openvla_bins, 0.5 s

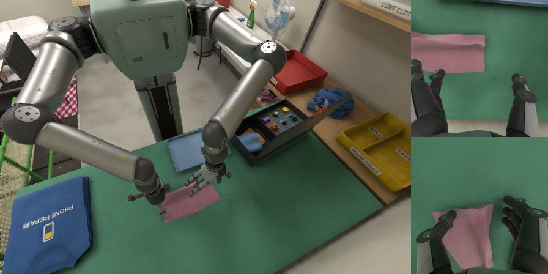R -193 267 794, -3 53 85, -36 -79 49, 88, tips 0 -54 145, 23 51 147, 0 52 147, -23 52 147. L 29 180 751, 0 58 81, 93 -29 21, 126, tips 0 74 146, 23 -100 131, 0 -73 147, -23 -98 133. Base. Camera 820, 0 -59 -81

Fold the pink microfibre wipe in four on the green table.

127 121 117 129 127 129 180 128 128 128 128 128 128 128 128 128 128 128 128 121 133 125 127 129 129 222 128 118 128 128 128 128 128 138 128 128 127 127 128 128 128
